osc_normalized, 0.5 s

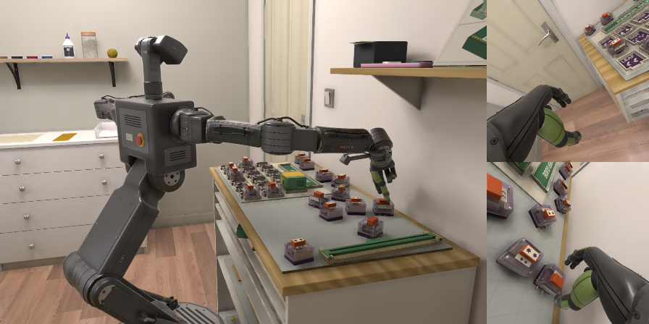R 447 -673 935, 21 -27 -94, 79 62 0, 63, tips 15 7 124, 24 86 125, 6 86 125, -10 40 66, -21 39 59. L 421 359 1001, 0 0 -100, -94 34 0, 60, tips 15 -9 125, 24 -84 125, 7 -84 126, -10 -41 66, -21 -39 59. Base. Camera -673 -1222 1339, 66 71 -24, 73 -68 -1

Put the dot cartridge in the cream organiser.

[-0.003, -0.001, -0.204, -0.016, -0.009, 0.000, -0.32, 0.000, 0.000, 0.000, 0.000, 0.000, 0.000, 0.000, 0.000, 0.000, 0.000, 0.000, 0.000, 0.000, 0.000, 0.000, 0.000, 0.000, 0.000, 0.000, 0.000, 0.000, -0.25, 0.000, 0.000, 0.000, 0.000, 0.000, 0.000, 0.000, 0.000, 0.000, 0.000, 0.000, 0.000, 0.000, 0.000, 0.000, 0.000, 0.000, 0.000]
